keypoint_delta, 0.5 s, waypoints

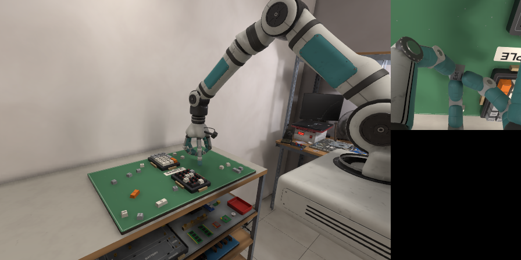R 21 353 837, 0 100 0, -98 0 19, 14, tips 0 -15 132, 102 -33 138, 9 12 133, -9 12 133, -102 -33 138. Base. Camera 415, 1 27 96, 100 -4 0

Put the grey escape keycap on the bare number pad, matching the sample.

R458503428488500527511500474t500502498i500500500m498499499r501499499l501500500 B500500500
